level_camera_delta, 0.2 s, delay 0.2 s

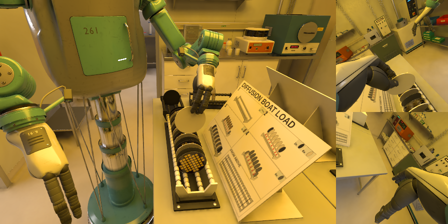R -197 305 226, 0 100 0, 64 0 -77, 96, tips 15 -12 123, 21 106 124, 4 106 125. L 84 266 488, -24 96 -10, -10 8 99, 0, tips 15 -40 124, 21 -53 125, 4 -53 125. Base. Camera 517, 0 50 87, 100 -1 0

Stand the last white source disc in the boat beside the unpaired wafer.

R500500500 L505550428501500489500t501492498i499505498m500504498 B500500500
